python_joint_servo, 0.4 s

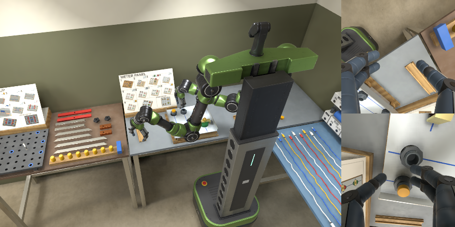R joints -56 31 76 -26 -76 -139, 464 273 123, 0 1 -100, -97 -26 -1, 40, tips 0 -29 145, 12 28 147, -12 28 146. L joints 86 8 126 24 -100 153, 152 635 200, 0 0 -100, 67 74 0, 64, tips 0 41 145, 12 -40 146, -12 -40 146. Torso joints 658. Base. Camera -975 705 1423, 71 -18 -68, -26 -97 -2
right.servo_j([-0.983, 0.546, 1.333, -0.450, -1.330, -2.428])
right.gripper.move(0.040)
right.move_thumb(0.000, -0.029, 0.145)
right.move_index(0.012, 0.028, 0.147)
right.move_middle(-0.012, 0.028, 0.146)
left.servo_j([1.505, 0.137, 2.206, 0.416, -1.745, 2.670])
left.gripper.move(0.064)
left.move_thumb(0.000, 0.041, 0.145)
left.move_index(0.012, -0.040, 0.146)
left.move_middle(-0.012, -0.040, 0.146)
torso.move(0.658)
base.move(0.000, 0.000, 0.000)

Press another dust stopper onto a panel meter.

right.servo_j([-0.797, 0.346, 1.640, -0.480, -1.468, -2.414])
left.servo_j([1.506, 0.137, 2.204, 0.417, -1.744, 2.669])
left.move_index(0.012, -0.040, 0.147)
